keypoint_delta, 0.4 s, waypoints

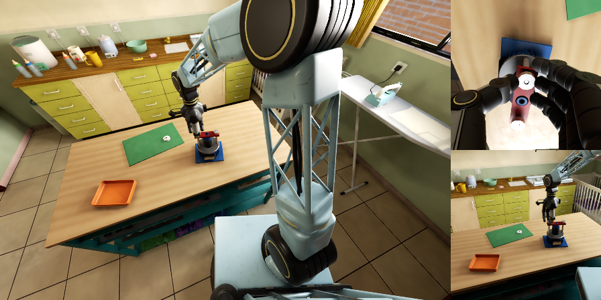R -148 590 573, 0 100 1, -23 -1 97, 22, tips 0 -22 175, 30 17 177, 0 22 178, -30 18 177. Camera 784, 0 79 61, 100 0 0

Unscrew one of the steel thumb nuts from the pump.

R501500501512501525487501474t500504499i500501500m500494498r500500500
